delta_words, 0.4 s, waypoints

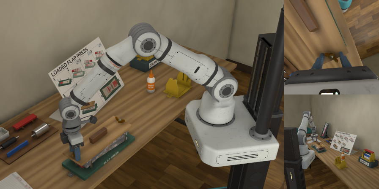R -265 1047 1108, 0 100 1, 48 1 -88, 50. Base. Camera 1943, 0 57 82, 100 0 0

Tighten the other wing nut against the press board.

R up 58 tipaway 0 open 25 B500500500
